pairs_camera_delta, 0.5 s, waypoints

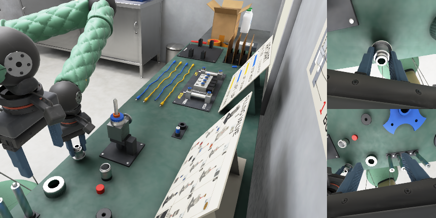R -244 93 474, -3 83 56, -31 52 -79, 79. L -287 136 783, -3 83 56, -73 36 -58, 30. Camera 1378, 3 -83 -56

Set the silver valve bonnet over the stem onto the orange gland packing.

R: position x=-60 y=+19 z=+113 rotation rx=+0.0 ry=-0.1 rz=-0.1 | L: position x=+28 y=-117 z=-68 grip=-30
